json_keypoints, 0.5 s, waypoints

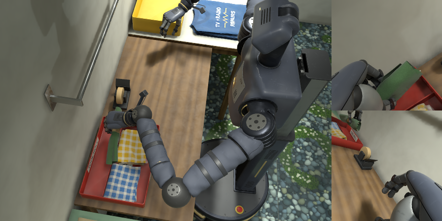R 419 -451 941, 20 29 -93, 72 60 34, 46, tips 15 16 124, 24 78 126, 6 78 125, -10 40 66, -21 39 59. L 582 106 929, 9 -11 -99, -99 11 -11, 14, tips 16 -32 124, 21 -60 125, 4 -62 125, -12 -57 122, -28 -59 109. Base. Camera 343 766 2099, 3 -54 -84, -99 -11 3
{"right": {"points": [395.0, -485.8, 1053.3, 395.7, -471.0, 929.7, 443.3, -431.1, 952.5], "thumb": [14.9, 16.4, 124.0], "index": [24.0, 77.5, 125.5], "middle": [6.4, 77.6, 125.4], "ring": [-10.0, 40.5, 65.8], "little": [-21.4, 39.3, 59.2]}, "left": {"points": [571.2, 119.0, 1048.2, 565.9, 107.6, 927.7, 599.0, 103.9, 931.2], "thumb": [15.7, -32.5, 124.5], "index": [20.8, -60.5, 125.5], "middle": [4.1, -61.5, 124.7], "ring": [-12.5, -56.7, 121.9], "little": [-28.0, -59.1, 108.9]}, "base": [0.0, 0.0, 0.000]}

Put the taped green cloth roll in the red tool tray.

{"right": {"points": [395.1, -486.2, 1053.1, 395.6, -471.4, 929.5, 443.5, -431.3, 952.4], "thumb": [15.0, 16.4, 124.0], "index": [24.0, 77.3, 125.5], "middle": [6.4, 77.2, 125.4], "ring": [-10.0, 40.6, 65.3], "little": [-21.2, 39.3, 59.2]}, "left": {"points": [600.0, 213.1, 1033.8, 608.1, 202.4, 914.1, 627.9, 201.4, 917.2], "thumb": [15.5, -40.2, 122.3], "index": [20.6, -55.8, 124.3], "middle": [4.1, -61.4, 124.7], "ring": [-12.3, -55.6, 121.6], "little": [-27.6, -58.2, 108.7]}, "base": [0.1, 0.0, 0.000]}
